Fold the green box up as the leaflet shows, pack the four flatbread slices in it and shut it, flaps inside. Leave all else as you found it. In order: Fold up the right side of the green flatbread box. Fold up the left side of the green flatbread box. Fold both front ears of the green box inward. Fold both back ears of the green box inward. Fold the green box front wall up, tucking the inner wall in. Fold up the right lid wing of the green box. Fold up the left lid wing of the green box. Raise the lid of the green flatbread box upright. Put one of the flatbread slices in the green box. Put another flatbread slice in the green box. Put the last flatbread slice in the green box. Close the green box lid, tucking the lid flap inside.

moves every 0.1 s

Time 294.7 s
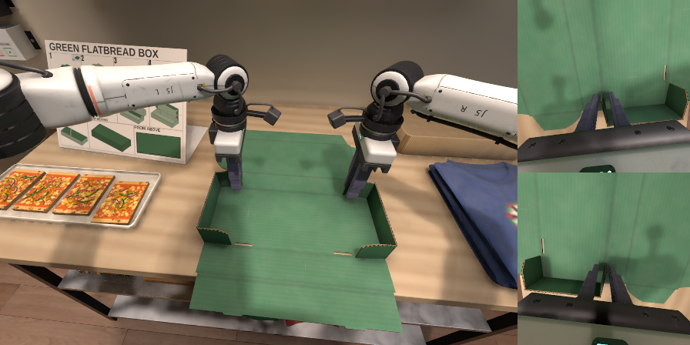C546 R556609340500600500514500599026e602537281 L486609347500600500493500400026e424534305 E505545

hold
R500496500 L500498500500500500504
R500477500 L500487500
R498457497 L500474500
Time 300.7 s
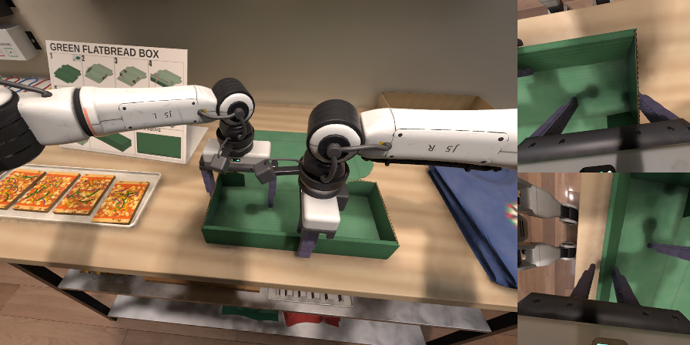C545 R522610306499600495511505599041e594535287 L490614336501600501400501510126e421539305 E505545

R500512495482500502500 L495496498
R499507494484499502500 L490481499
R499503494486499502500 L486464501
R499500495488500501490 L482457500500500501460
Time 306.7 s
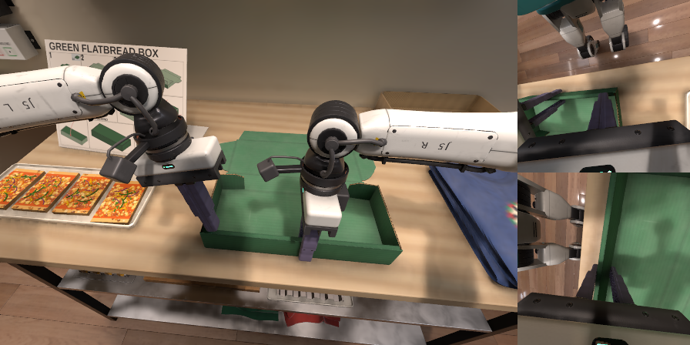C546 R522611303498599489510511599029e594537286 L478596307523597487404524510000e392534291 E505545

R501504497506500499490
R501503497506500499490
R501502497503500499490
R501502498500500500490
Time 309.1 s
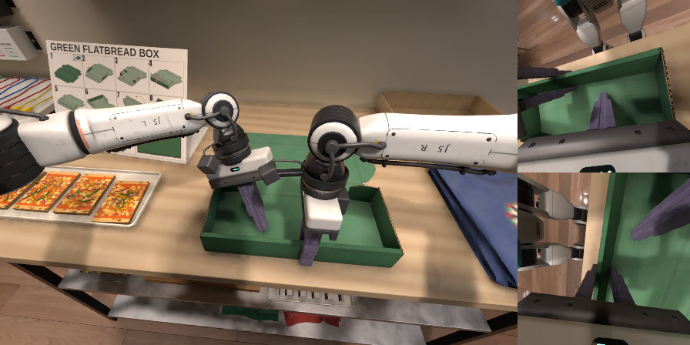C545 R523612302498599486510515598030e595537287 L502613318530590468407535510000e416547303 E505545

R501502502500501500490
R501502502502501499490
R500501501503500499490
R500500499504500500490
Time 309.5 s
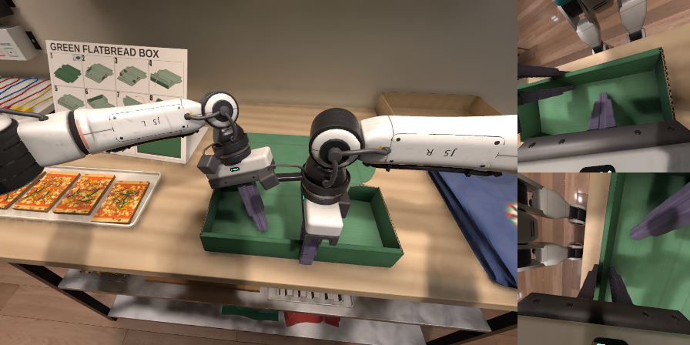C545 R523612302499600492510508599025e595536287 L502613318530590468407535510000e416547303 E505545

R500498497503500500490
R500496496502500499490
R500495496501500499490
R500493497499500500491
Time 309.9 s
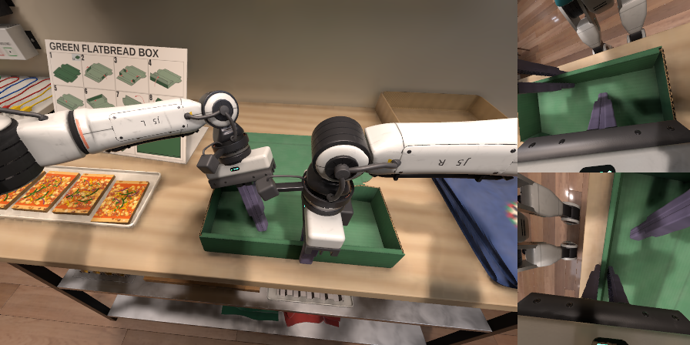C545 R523611301500600500510500599017e596534286 L502613317530590468407535510000e416547303 E505545

R500492498498500500492
R499492498498500500492 L499515500500500501500
R499492499497500500493
R499493499497500500493
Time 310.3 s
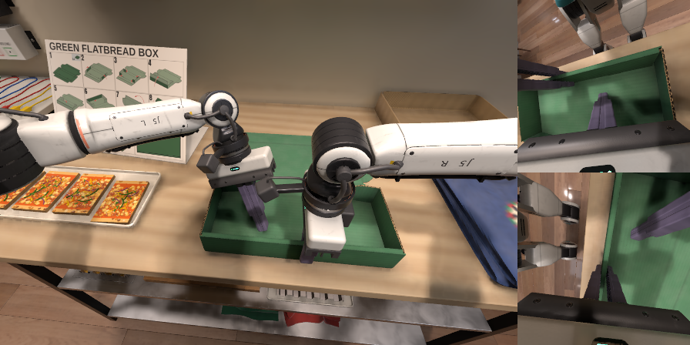C545 R523611300500600500510500599012e596534286 L502613317531589467407535510000e416547303 E505545

R499493499498500501494
R499494500499500501495
R499493501499500500495
hold
hold
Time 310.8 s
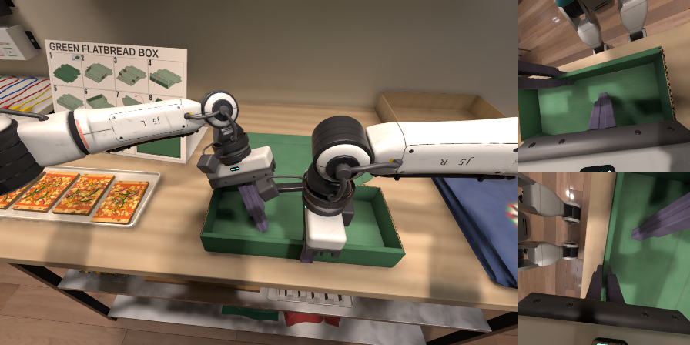C545 R523611300500600499510501599009e596534286 L502613317531589467407536510000e416547303 E505545

R500497501498500501500 L499508498
R502500500497500501500 L499498496
R502501500497500501500 L492484497
R501502501497500500500 L482471498500500501500
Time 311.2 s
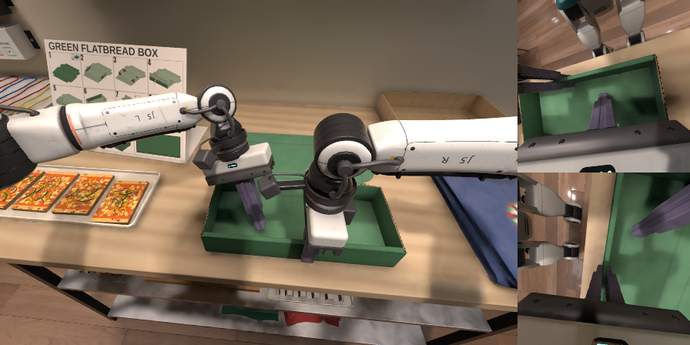C546 R523611300499600497510503599009e596534285 L500608316530590468406534510000e415545302 E505545

R500502500497500500500 L471464499503499502500e474476492
L464467494506498503500
L462476484508497504500
L464487475509497504500
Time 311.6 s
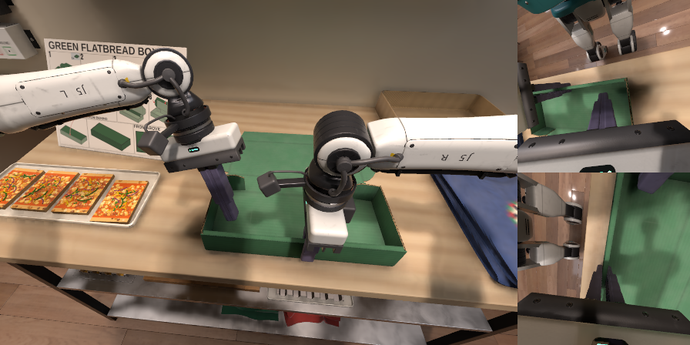C546 R523610300499600497510503599009e596534285 L485595311527594479405529509000e400536297 E505545

L473499476509498504500
R501503499497500500500 L485507483507498504500
R501503499495500501500 L494512492503499503500
R501504499494500501500 L498515498
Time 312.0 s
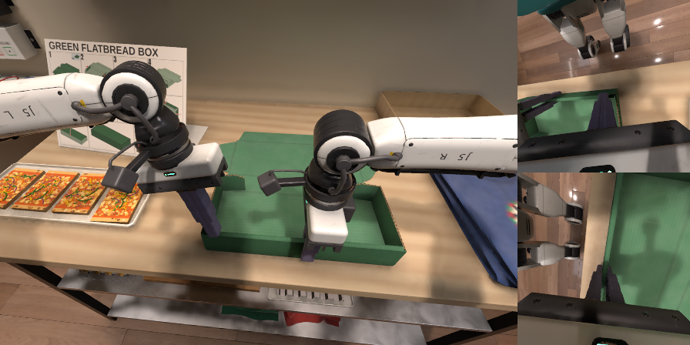C546 R523611300499600496510504599010e596534285 L479598305523596488404524510000e392534291 E505545

R500504499493500501500 L499517501
R500502499492500501507 L499518501
L499519501
hold
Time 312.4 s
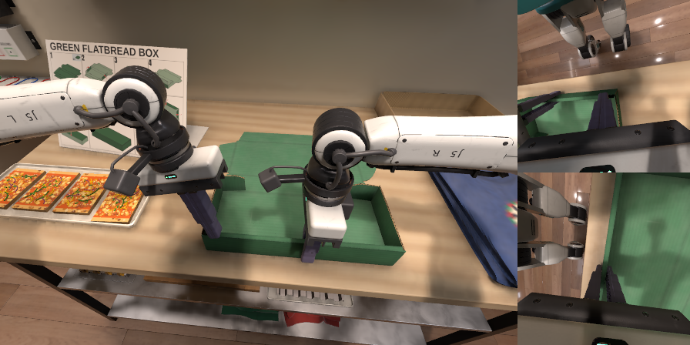C545 R523611301499600492510509599012e596535286 L479598306524596488404525510000e391535291 E505545

hold
R500502500
R500502500
R500502500497500500500
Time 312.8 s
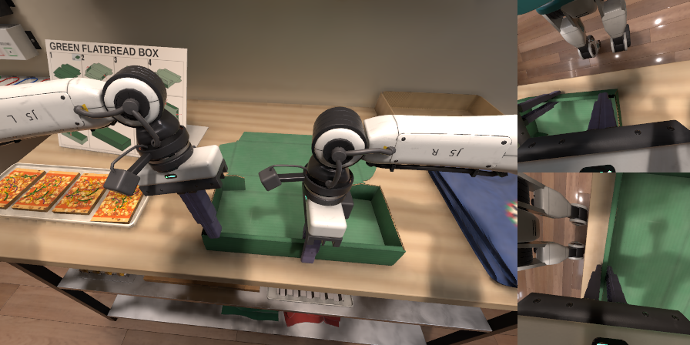C545 R523611301499600490510510599013e596536286 L479598306524596488404525509000e391535291 E505545

hold
hold
hold
hold
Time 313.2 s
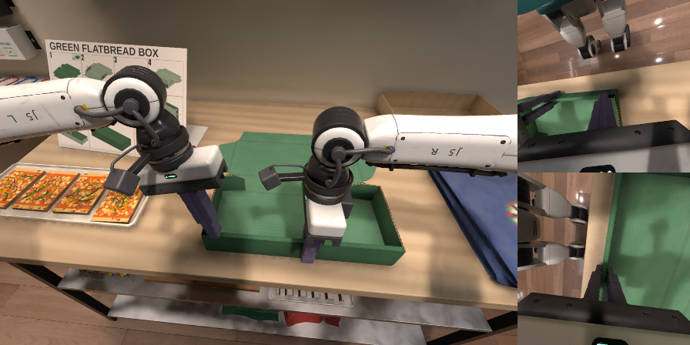C545 R523611300499599490510510599013e595536286 L479598306524596488404525510000e391535291 E505545

hold
hold
hold
R500502500498500500517
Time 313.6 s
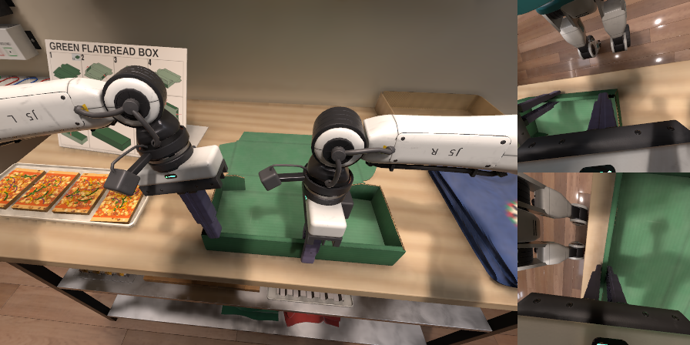C545 R523611300499599490510510599013e595536286 L479598306524596488404525510000e391535291 E505545

hold
hold
hold
hold
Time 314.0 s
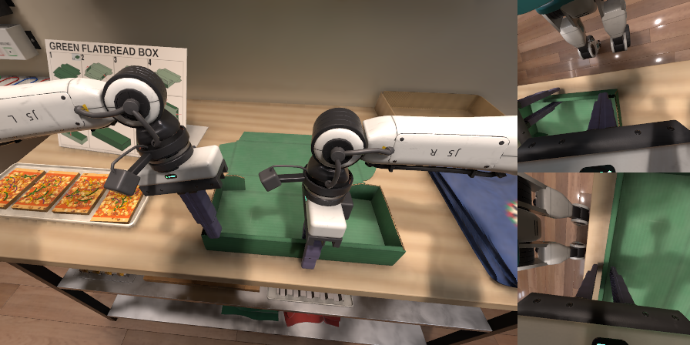C545 R523611300499599489510512599030e595536286 L479598306524596488404525510000e391535291 E505545

hold
R500500502
R499498503502500500500 L500510501
R497495504506500500500 L501500502
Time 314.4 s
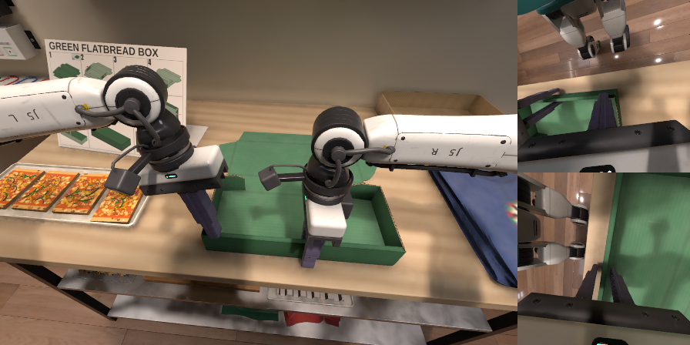C546 R523611300499600491510509599030e595536286 L479598305523596487403524509000e392535291 E505545

R493494502508500499500 L495489507504498500500
R487495499508500499500 L486480514510497499500
R488496494 L488481525510498501500e493487494
R495496491502500500500 L499489538506499504540e514487510
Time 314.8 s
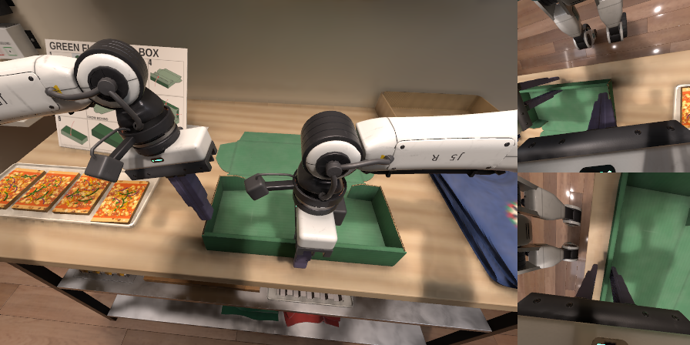C545 R519609299500600500510500600030e593533287 L475592314522597499403523509000e389533289 E505545

R499496489 L508494548503500505540
R499495486 L509495553502500505540
R498493486 L508495555503500505540
R499492488 L507499555503499506540
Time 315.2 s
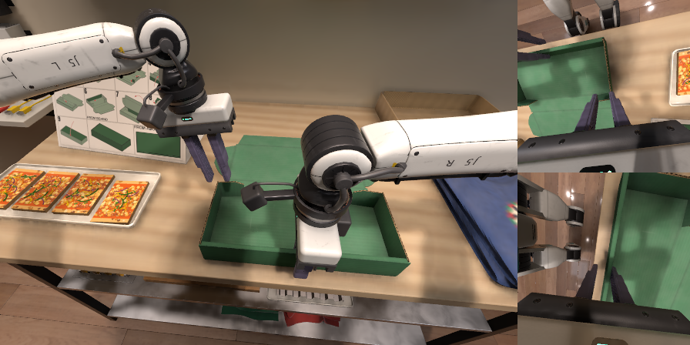C546 R518606293500600501510499600030e593532287 L479590336515599501402515510038e402529297 E505545

R500488495 L505507554503499506540
R501482503 L502516553503500505540
R504476506 L500524551504500505540
R509472506 L498529549504500505522
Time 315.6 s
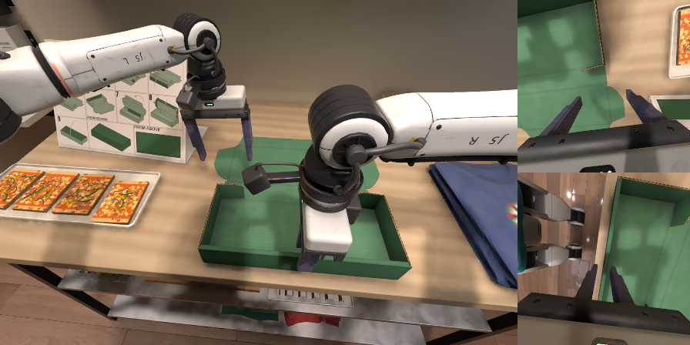C546 R519597294500600500510500600030e594528286 L480597359507600505401506509107e418531304 E505545

R520478515500489500500 L498528545
R532488529501473500540e525498485 L498526540
R541495539501465500540e529503482 L499518527
R545496543502463500540 L500508511
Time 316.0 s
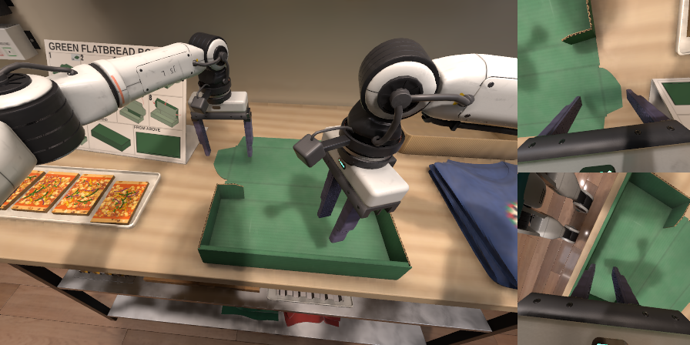C546 R534592307499600501471498596051e603526279 L479606372505600505401505510107e433537306 E505545

R545496544503463500540 L499502502
R545496545503463499540
R546496545503462499528
R545497546503462499500
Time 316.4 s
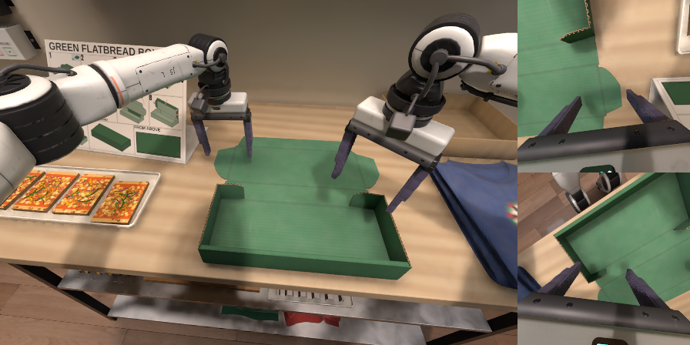C546 R554590326497600504424495565108e611529274 L479606373505600506401505510107e433537306 E505545

R540503548504463499500
R534512551504463498500
R526522553504467498500
R518530553503473498500
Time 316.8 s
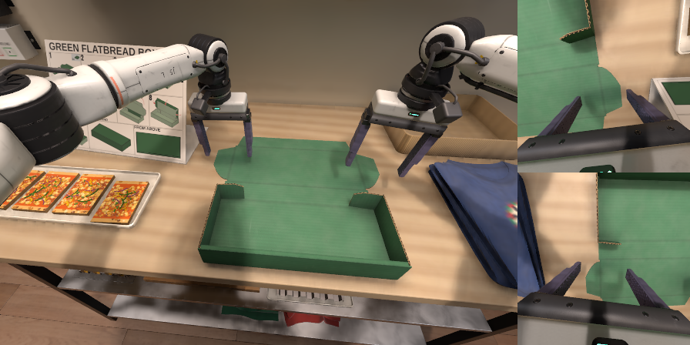C546 R568596348495600506402494520108e608533277 L479606373505600507401505510107e433537306 E505545

R512532551503483498500
R509530546
R506520531
R501509514
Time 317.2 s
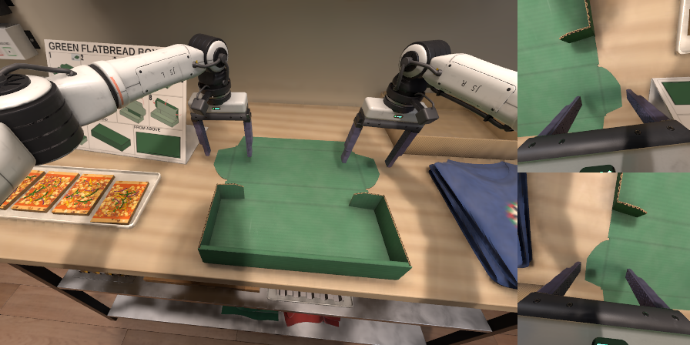C546 R572606363495600506401495509108e594539286 L479606373505600507401505510107e433537306 E505545

R499501504
hold
hold
hold
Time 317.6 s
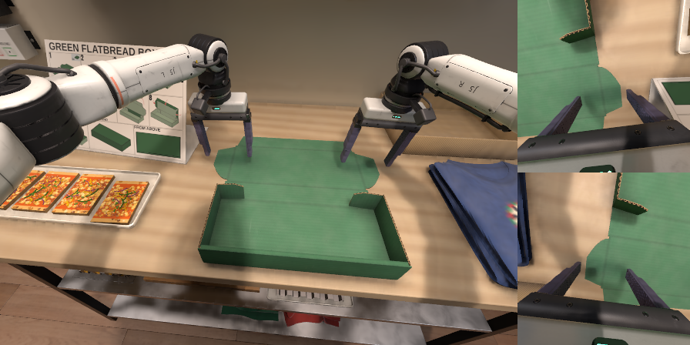C546 R572606364496600507401495510108e594539286 L479606373505600506401505510107e433537306 E505545

hold
R499500500
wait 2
R499508502 L502510503500500504500
R499517503 L503521504501500507500
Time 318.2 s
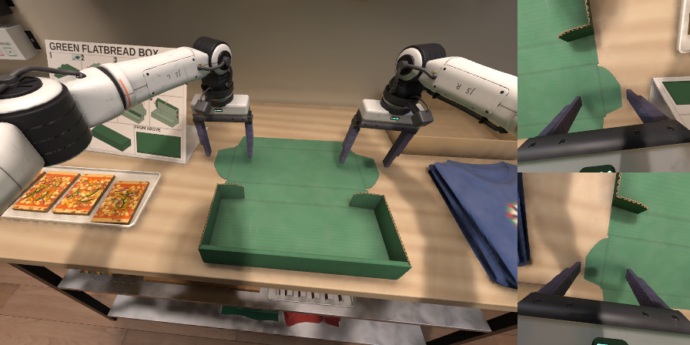C546 R572607365496600508401495510108e593539287 L479608373503600507400503510107e435538307 E505545

R499521502 L502524503
R498517501 L498520502
R490509501 L498511500
R486504502 L498510500
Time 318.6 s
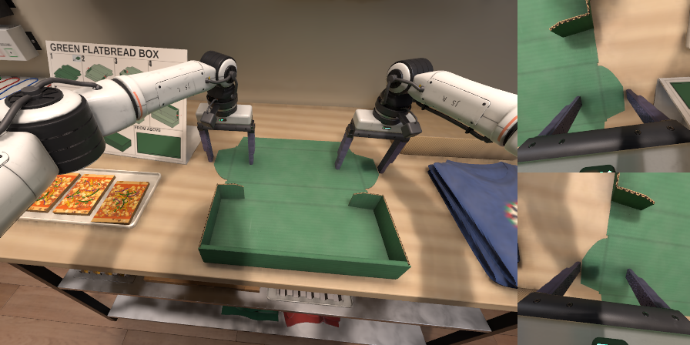C545 R570614366497600508401496510109e591542288 L479614375501600508400500510107e438541307 E505545

R486502502
R488499501
R490497501
R490494501
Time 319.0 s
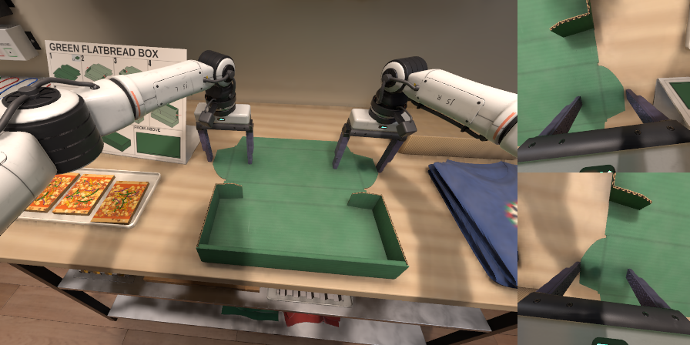C545 R569613365498600507401498510111e590542289 L479614375501600507400501510106e437541307 E505545

R490492501
R489490501
R488489502 L501509499
R487489502
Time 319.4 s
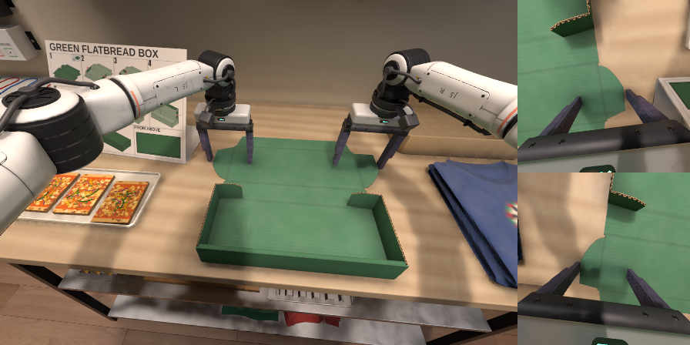C545 R568610365498600507401497510111e590540289 L479614375501600507400500510106e437541307 E505545

R486488502
R485489502
R485491502
R485493502
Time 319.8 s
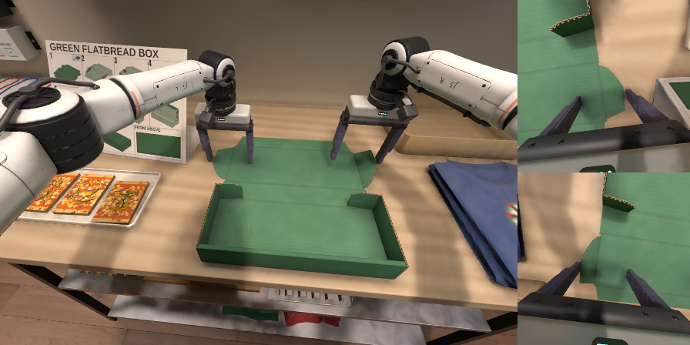C545 R565605366498600507401498510110e588538289 L479614375501600508400500510106e437541307 E505545

R484496502
R483500502
R481502502
R479503503500499504500
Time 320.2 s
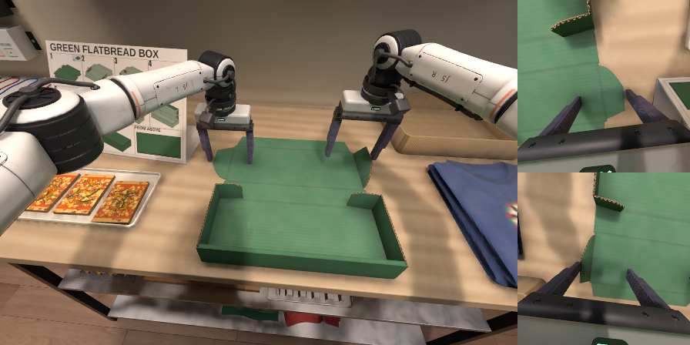C545 R561602366499600507400498510110e586537291 L479614375501600508400500509106e438541307 E505545

R478506503500499506500
R478509503500500508500
R479513503500500510500 L501509499499500503500
R483517502501500511500
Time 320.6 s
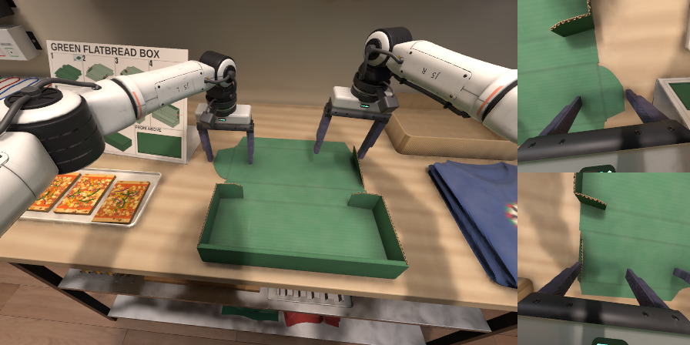C545 R552601367492599508401491509107e583537292 L479614375501600508400500509107e438541307 E505545

R490520502501500510500
R496522502500500508500
R497522502
R494517501 L501509499500500502500
